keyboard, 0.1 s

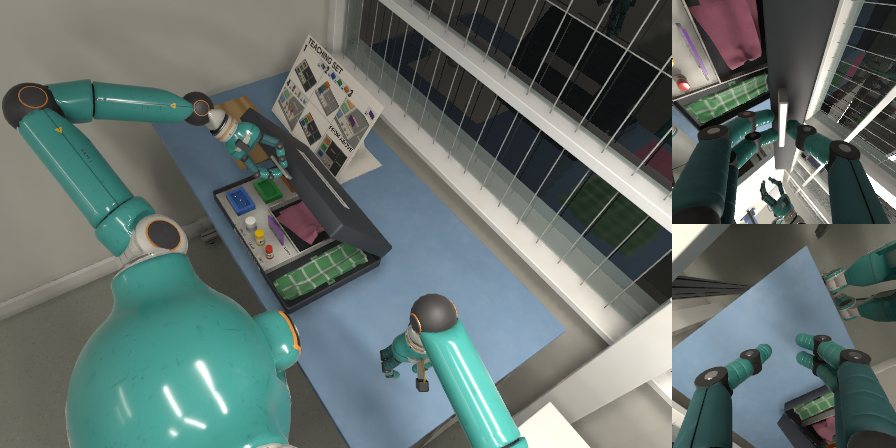R 205 904 333, 1 100 1, -100 1 -5, 26, tips 0 -22 145, 12 21 146, -12 21 146. L -75 833 797, 75 66 -4, 62 -68 39, 8, tips 0 9 144, 12 -19 146, -12 -13 145. Base. Camera 1129, 6 80 60, 100 -7 0

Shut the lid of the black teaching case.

L> a13 f15 s8 i1 e1 l2 x8 index 0 -2 1
